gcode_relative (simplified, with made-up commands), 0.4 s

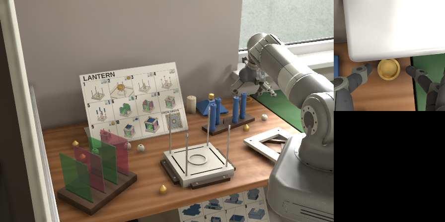R 470 -751 39, 20 -28 -94, -78 -63 2, 74, tips 0 -50 176, 30 122 160, 0 47 178, -30 124 158. Base. Camera 22 922 793, 41 -80 -44, -89 -45 -1

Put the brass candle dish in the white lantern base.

G91 G1 X-0.9 Y-1.7 Z-11.1 A-0.4 B0.0 C-0.5 S60.0
M100 (thumb) 0.0 6.0 0.0
M100 (middle) 0.0 -6.5 0.0
